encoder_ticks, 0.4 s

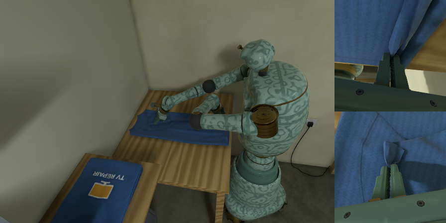R joints 70 1 -61 44 52 -66 37, 714 -43 36, 55 12 -83, 36 -93 11, 4. L joints 86 -6 -108 95 115 -71 119, 253 -132 29, -36 -18 -92, 7 -98 16, 4. Torso joints 300. Base. Camera 239 951 1042, 27 -72 -64, -96 -25 -12
2849,2056,1354,2544,2645,1295,2470,4,3027,1976,819,3128,3359,1240,3405,4,300,0,0,2048

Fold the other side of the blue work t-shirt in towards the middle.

2859,2039,1375,2483,2693,1333,2387,7,3041,1931,804,3077,3424,1192,3400,6,299,0,0,2048
